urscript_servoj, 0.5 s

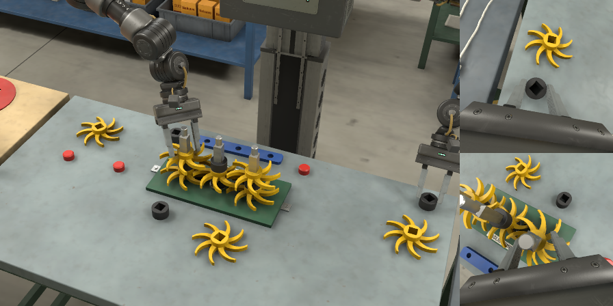R joints 93 29 -111 111 -46 -23 -55, 555 -110 950, 38 32 -87, 63 -77 -1, 57. L joints 80 86 -123 119 -11 -29 -85, 437 495 884, 61 -3 -79, -6 -100 0, 40. Torso joints 791. Base. Camera 1608 386 1932, -72 -25 -65, -34 94 1
servoj([1.6160, 0.5147, -1.9399, 1.9357, -0.8040, -0.4048, -0.9634]) # right
rq_move(123) # right
servoj([1.4022, 1.5051, -2.1420, 2.0705, -0.1962, -0.5097, -1.4795]) # left
rq_move(162) # left
set_torso([0.791])
set_base([0.000, 0.000, 0.0000])

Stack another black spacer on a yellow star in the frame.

servoj([1.6328, 0.7319, -1.9731, 2.1714, -0.7467, -0.3709, -1.2285]) # right
servoj([1.5324, 1.4356, -2.0177, 2.2210, -0.5009, -0.5341, -1.3537]) # left
rq_move(184) # left
set_torso([0.790])
set_base([0.000, 0.000, 0.0001])
